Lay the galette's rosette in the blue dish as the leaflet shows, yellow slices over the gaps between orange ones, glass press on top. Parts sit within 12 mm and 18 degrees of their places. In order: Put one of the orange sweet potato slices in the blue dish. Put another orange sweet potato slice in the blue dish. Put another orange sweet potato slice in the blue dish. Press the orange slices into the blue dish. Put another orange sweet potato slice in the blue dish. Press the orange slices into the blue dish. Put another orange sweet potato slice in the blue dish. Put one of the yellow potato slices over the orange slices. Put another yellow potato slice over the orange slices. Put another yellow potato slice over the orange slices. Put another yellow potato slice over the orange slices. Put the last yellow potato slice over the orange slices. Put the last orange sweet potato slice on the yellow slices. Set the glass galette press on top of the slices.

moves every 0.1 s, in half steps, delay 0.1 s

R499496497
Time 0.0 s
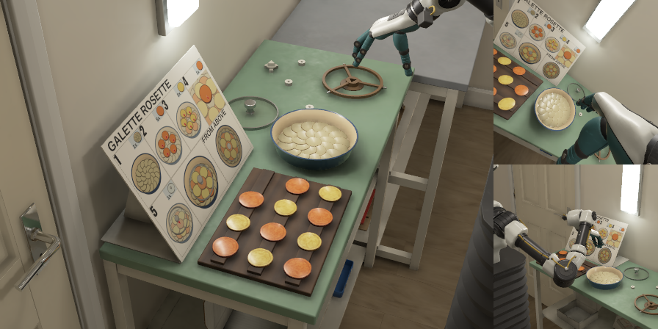C539 R579692576500600500408500539096t515488623i521606624m504606625r487607622l472604602e669681585

B499501504
B495505515
B491510530
B486515544
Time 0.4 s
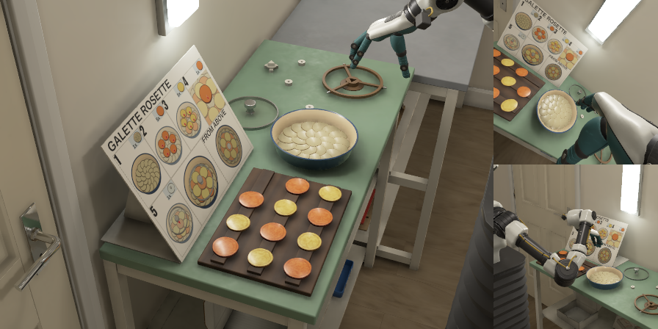C539 R575693571500600499406500534096t515488623i521606624m504606625r487607622l472604602e664681583

R500494489 B482519555
B479521564
B478523569
B477523571
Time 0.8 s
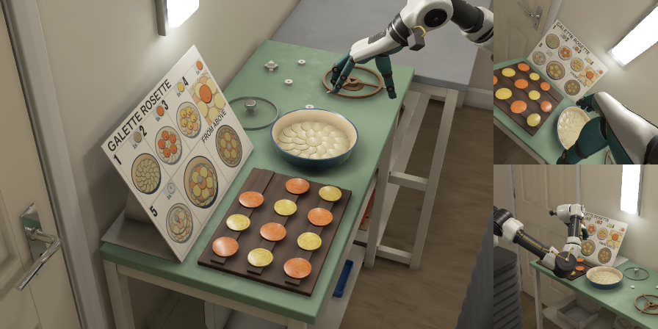C539 R563692543500600500401500516096t515488623i521606624m504606625r487607622l472604602e648681573

B478522569
B480521564
B482519556
B486515545
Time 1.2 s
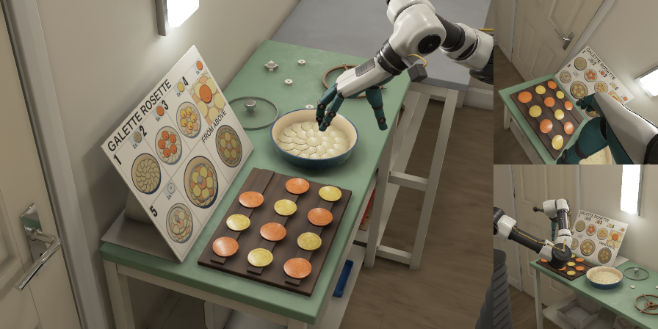C539 R555692513500600500400500497096t515488623i521606624m504606625r487607622l472604602e633681559

B490510531
B495505516
hold
hold
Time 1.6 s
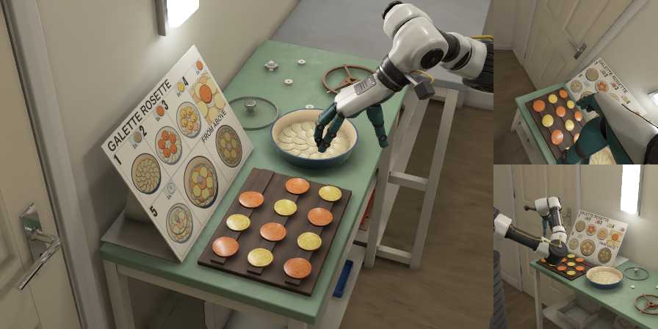C539 R555692504500600500400500491096t515488623i521606624m504606625r487607622l472604602e630680555

hold
hold
hold
hold
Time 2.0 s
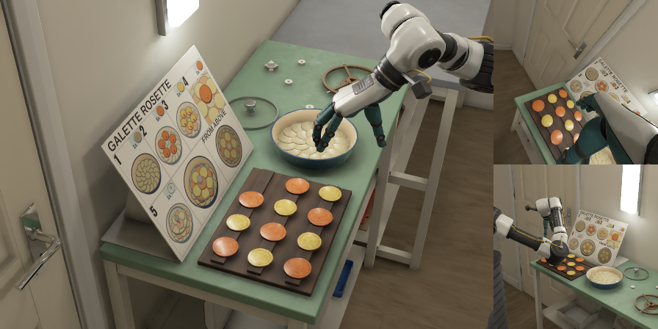C539 R554693504500600500400500491096t515488623i521606624m504606625r487607622l472604602e629681554

hold
hold
hold
hold
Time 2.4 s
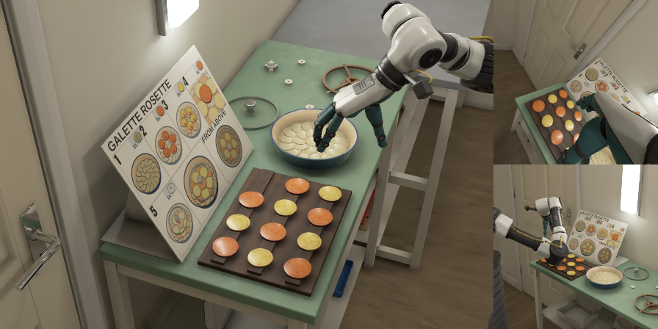C539 R554692504500600500400500491096t515488623i521606624m504606625r487607622l472604602e629681554

Ri501500500r500489501l500498501
Ri502500500m501500500r500458494l502476507
Ri502500500m502500500r502437467l506446496
Rm502500500r503451448l507440468
Rl505463455
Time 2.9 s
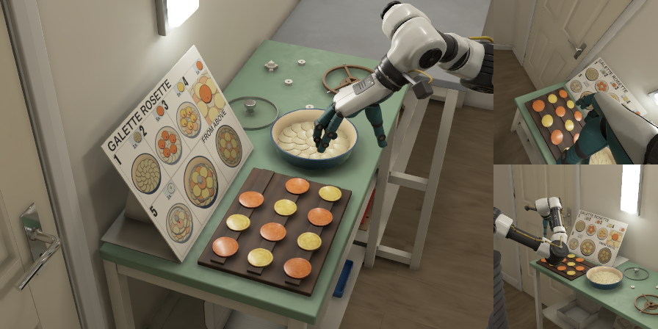C539 R554692504500600500400500491096t515488623i523605624m505606625r489549601l476561605e629681554

Rl501490466
Rl500500486
Rr500500495l500501494
R500496496
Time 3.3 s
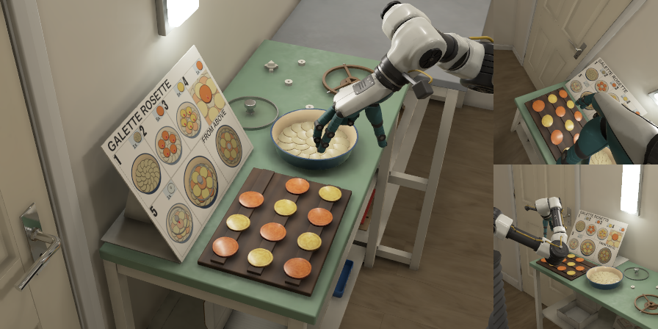C539 R554692504500600500400500491096t515488623i523606624m506606625r490540570l478538563e629681554

R500496494497500501500
R500498489496500500500
R500500483491500501500
R498500478488500502500
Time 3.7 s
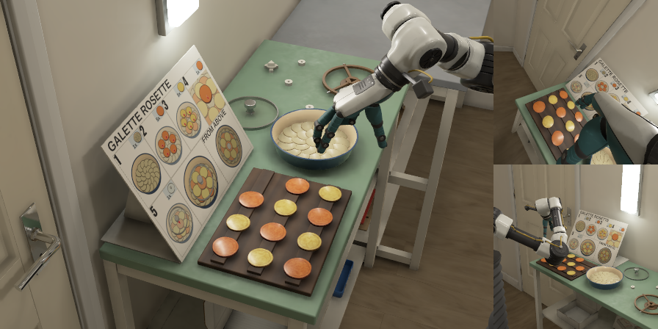C539 R554692503500600497400500491096t515488623i523606624m506606625r490540566l479539560e630681554

R498500473484500502500
R498498467480500502500
R500498463475502503500
R500496457471502503500
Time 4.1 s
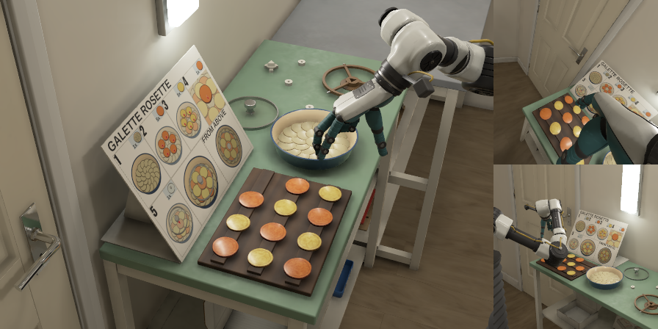C539 R554693498498599486400497491096t515488623i523606624m506606625r490540566l479539560e630682554

R501494455469502502500
R500492452465504501500
R501488449459506500500
R502484447455506499500
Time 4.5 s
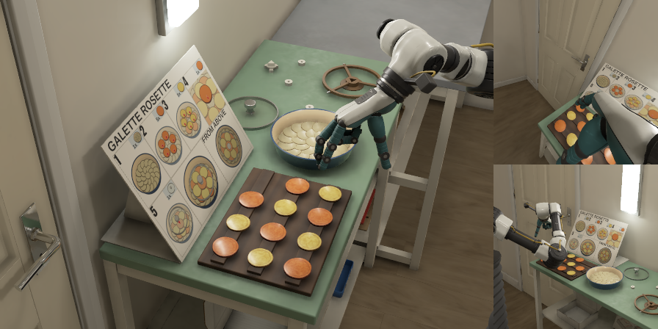C539 R554692486497592460400494495096t515488623i523606624m506606625r490540566l479539560e634685553

R501478449451506497500
R502474453448510496500
R501468455444512494500
R501462460440512493500
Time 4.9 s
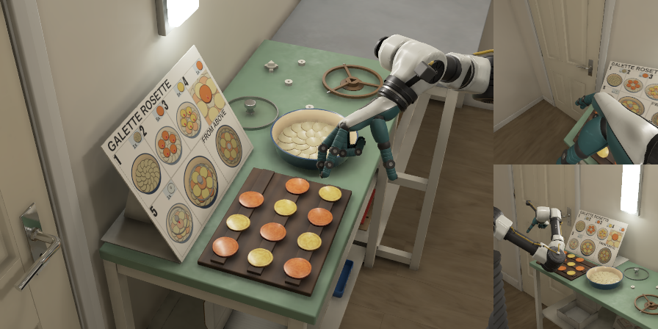C539 R554686475495571430400497503096t515488623i523606624m506606625r490540566l479539560e637688553

R498458467435514489500
R494454478432516487500
R491452490431518485500
R488452504429520484500
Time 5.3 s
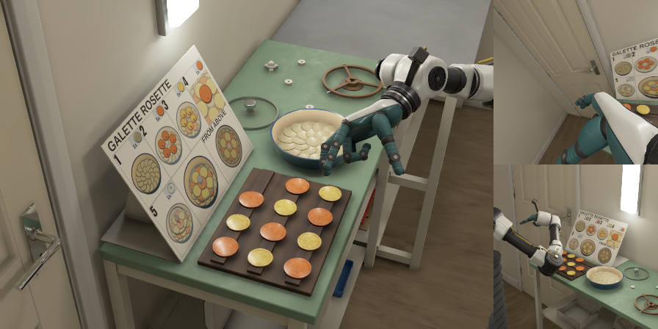C539 R553676468491530405401510513096t515488623i523606624m506606625r490540566l479539560e642691552

R484454517426524481500
R480458533424526480500
R477462547422526479500
R474472563418530478500
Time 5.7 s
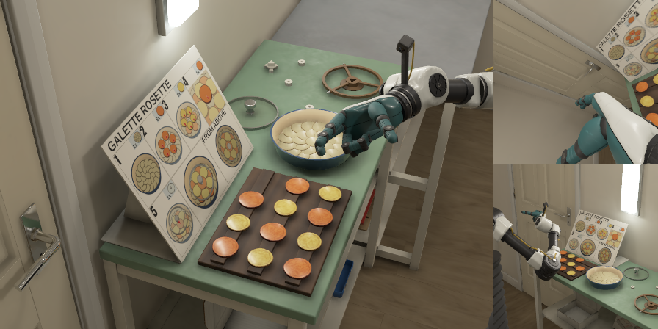C539 R550666473477485404406531518096t515488623i523606624m506606625r490540566l479539560e647692552

R475484578418532478500
R475498593418534478500
R479512606417538477500e536512491
R483524616414540478500e533510492
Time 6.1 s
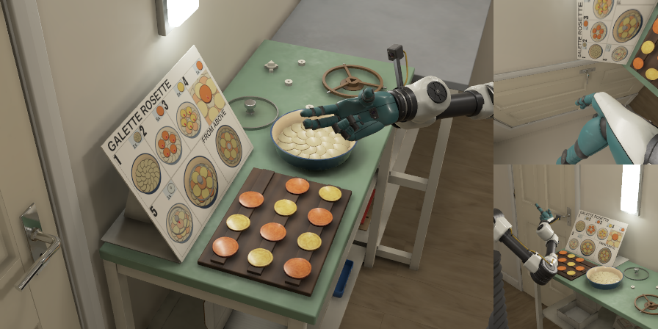C539 R542661495447438442420559510096t515488623i523606624m506606625r490540566l479539560e657695551

R490530625411542481500
R495534630402544486500
R498534631391544492500
R502534622386542499500
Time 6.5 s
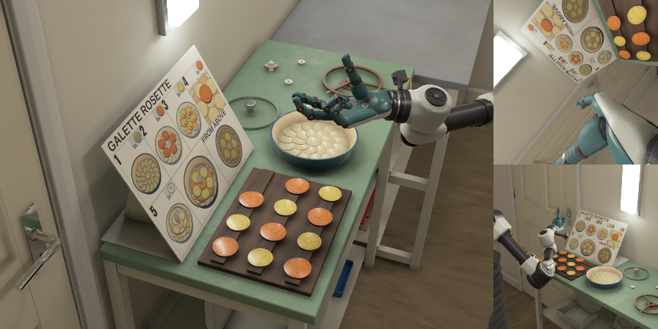C539 R539668526430430511429569487096t515488623i523606624m506606625r490540566l479539560e661698548

R505534604388538504500
R506538585389536509500
R506540565393536513500
R506542548398536517500
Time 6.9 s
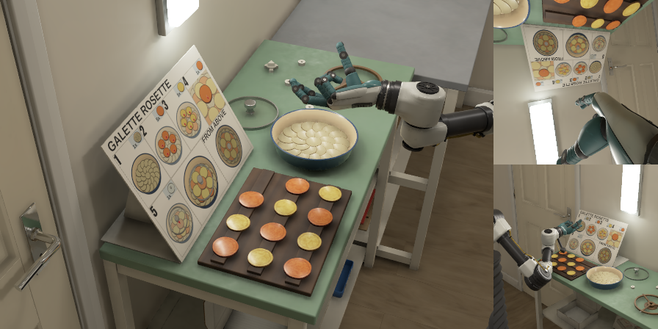C539 R541678551443466575420543459096t515488623i523606624m506606625r490540566l479539560e658701545

R506544533404536517500
R507544520413534518500
R506544511417536518500
R505540504424536517500
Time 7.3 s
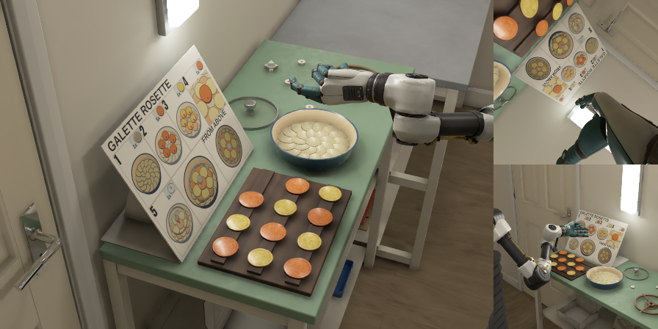C539 R543691559467522592406504465096t515488623i523606624m506606625r490540566l479539560e652705540

R504536495429536516500
R505532489433536516500
R502528484440534514500
R502526479443534513500
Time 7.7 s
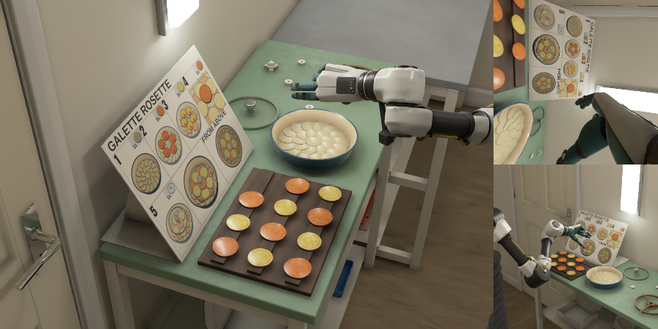C539 R545702557485565575402482496096t515488623i523606624m506606625r490540566l479539560e646707537

R503522477448534511500
R504518476451532508500
R502514473454530507500
R501512472459530505500
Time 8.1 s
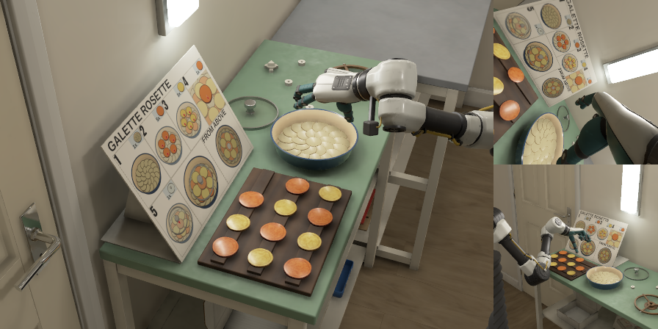C539 R546708552494588547406479527096t515488623i523606624m506606625r490540566l479539560e640707534

R501510472464528505500
R501508472468526504500
R501504477471524503500
R500502478473520502500
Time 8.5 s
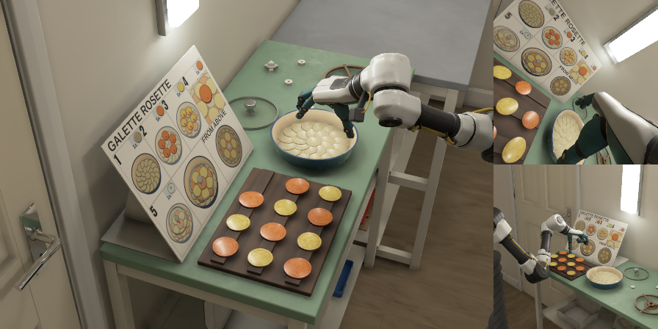C539 R546711545498597522415487551096t515488623i523606624m506606625r490540566l479539560e636708531

R502502479478518502500
R501500481483516500500
R500500483486514498500
R502498486487510499500
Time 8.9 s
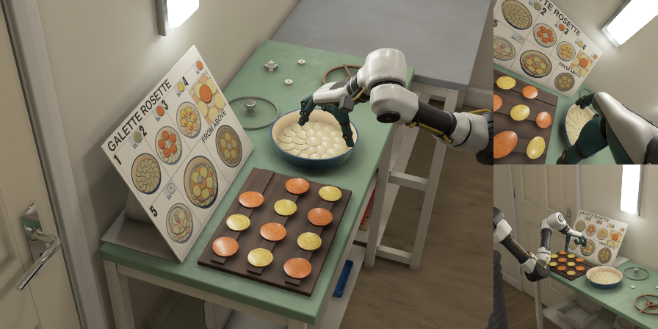C539 R546712541500600508422495562096t515488623i523606624m506606625r490540566l479539560e634708529

R502498490491508501500
R501496492494506500500
hold
hold
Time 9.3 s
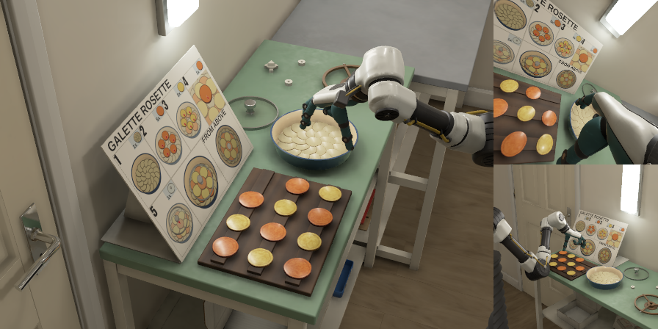C539 R546712539500600500426500567096t515488623i523606624m506606625r490540566l479539560e632708528

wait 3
R502494496
R502494494
hold
hold
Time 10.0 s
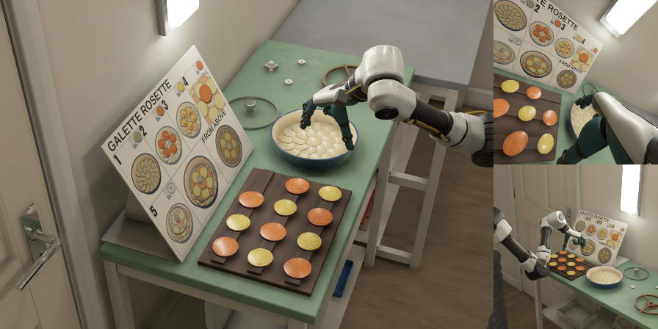C539 R547712538500600500426500567096t515488623i523606624m506606625r490540566l479539560e632708528

hold
R493514501499500502500t500511501i500485501m500488500
R485532505
R478550506t500514501i500488500m500488500
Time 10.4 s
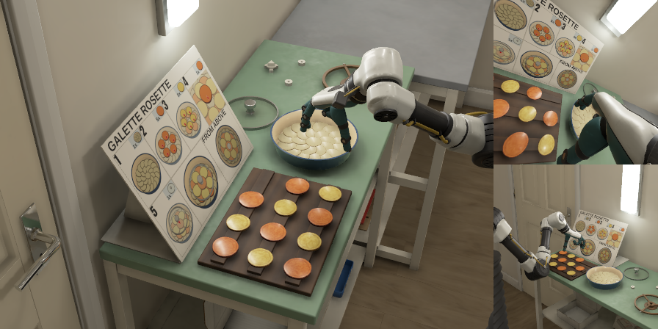C539 R545716539500600500426500567083t515497624i523593626m506597625r490540566l479539560e632709527

R473562508t500511500m500489500
R468572511t500505500i501496500m500495500
R465578512t500504500m500495500
R468574511t500508500i500495500m500497500r500500499l500500499
